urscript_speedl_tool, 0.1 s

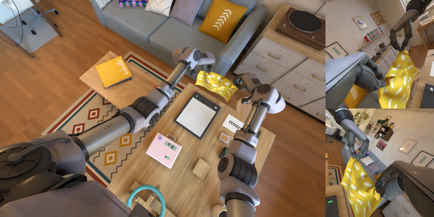R 395 624 387, -9 92 39, -7 -40 91, 0, tips 15 45 121, 21 54 124, 5 56 125, -11 51 122, -29 52 110. L 263 626 477, 39 92 7, -88 40 -28, 0, tips 14 -36 125, 21 -50 125, 5 -48 126, -11 -47 122, -28 -48 109. Base. Camera 1699, 0 93 36, 100 0 0

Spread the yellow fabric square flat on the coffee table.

speedl(in_tool([0.000, 0.000, 0.000, 0.00, 0.00, 0.00]), a=5) # right
rq_move(254) # right
set_thumb([0.000, 0.000, 0.000]) # right
set_index([0.000, 0.000, 0.000]) # right
set_middle([0.000, 0.000, 0.000]) # right
set_ring([0.000, 0.000, 0.000]) # right
set_little([0.000, 0.000, 0.000]) # right
speedl(in_tool([0.000, -0.008, -0.002, 0.00, 0.00, 0.00]), a=5) # left
rq_move(255) # left
set_thumb([0.000, 0.000, 0.000]) # left
set_index([0.000, 0.000, 0.000]) # left
set_middle([0.000, 0.000, 0.000]) # left
set_ring([0.000, 0.000, 0.000]) # left
set_little([0.000, 0.000, 0.000]) # left
set_base([0.000, 0.000, 0.00])
